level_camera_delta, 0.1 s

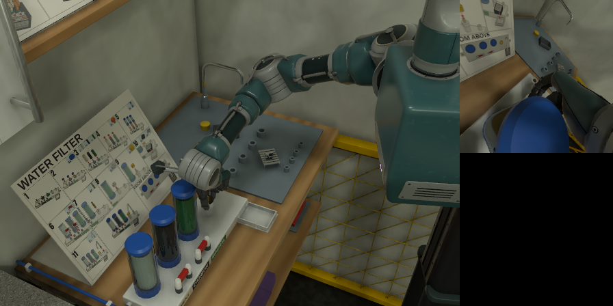R -70 880 878, 0 100 0, 19 0 98, 26, tips 14 26 124, 24 67 125, 6 66 125, -10 42 57, -22 42 51. Base. Camera 962, -1 64 77, 100 2 0

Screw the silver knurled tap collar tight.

R498500499500498500486t501504499i500497499m500498499r501500500l500500500 B500500500
